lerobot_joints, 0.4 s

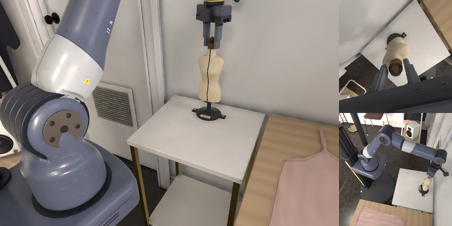R joints -1 46 50 0 84 -166, 633 12 285, 0 0 -100, -22 -98 0, 37. Torso joints 482. Base. Camera -46 -388 507, 63 57 -54, 64 -76 -5
{"j1.pos": -1.0, "j2.pos": 45.8, "j3.pos": 49.7, "j4.pos": 0.2, "j5.pos": 84.5, "j6.pos": -166.3, "grip.pos": 33, "t1.pos": 481.5, "forward.pos": 0.0, "left.pos": 0.0, "turn_left.pos": 0.0}

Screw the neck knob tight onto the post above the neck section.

{"j1.pos": -1.0, "j2.pos": 45.7, "j3.pos": 49.9, "j4.pos": 0.1, "j5.pos": 84.3, "j6.pos": -166.6, "grip.pos": 17, "t1.pos": 481.5, "forward.pos": 0.0, "left.pos": -0.1, "turn_left.pos": 0.0}
